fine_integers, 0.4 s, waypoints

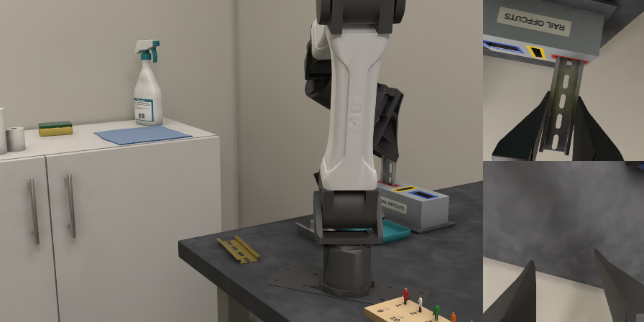R 300 -242 124, 0 1 -100, 5 100 1, 75. L 390 336 105, 71 -49 -50, 58 82 1, 34. Camera -689 77 344, 87 43 -22, 44 -90 -1
29968,-24247,12449,744,31377,80,7500,38986,33556,10525,6438,20143,-3576,3395

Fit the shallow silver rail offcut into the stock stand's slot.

29972,-24251,12451,748,31376,80,7500,38941,33727,8511,6158,20216,-3653,2935
